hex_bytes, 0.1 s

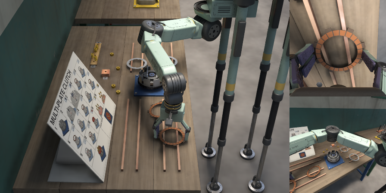R 92 1036 1123, 0 100 0, 97 0 -24, 102. Base. Camera 1052, -1 60 80, 100 1 0

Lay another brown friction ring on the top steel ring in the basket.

8107F47AC80080080039E800800800
